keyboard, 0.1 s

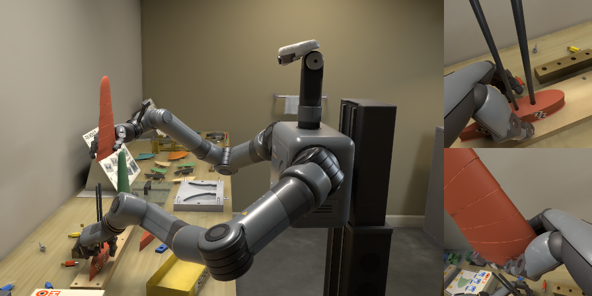R -337 278 1251, 8 39 -92, -99 -4 -10, 25, tips 20 27 125, 26 69 124, 6 69 123, -17 94 121. L -339 552 1116, -1 91 42, 100 0 1, 52, tips 17 -13 124, 27 -81 125, 6 -81 124, -13 -40 67. Base. Camera 610, 0 21 98, 100 -2 0

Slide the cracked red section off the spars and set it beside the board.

R> r1 w8 x15 L> x1
